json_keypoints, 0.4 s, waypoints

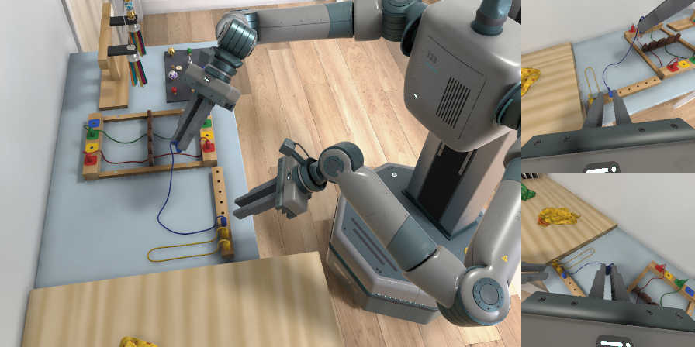R 755 -172 928, 72 24 -65, 31 -95 0, 12. L 700 8 857, 62 -43 -66, -58 -82 0, 21. Base. Camera 981 554 1723, -33 -54 -77, -86 51 1
{"right": {"points": [668.3, -200.0, 1006.5, 749.7, -156.2, 928.4, 759.7, -187.0, 928.2]}, "left": {"points": [626.3, 59.7, 936.1, 688.5, -8.5, 856.8, 711.9, 24.7, 857.0]}, "base": [0.0, 0.0, 0.000]}

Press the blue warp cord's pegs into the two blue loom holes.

{"right": {"points": [679.0, -232.1, 1013.2, 765.2, -200.7, 935.2, 770.0, -220.4, 935.1]}, "left": {"points": [649.8, 38.2, 884.0, 711.0, -31.5, 805.2, 734.8, 1.4, 805.0]}}
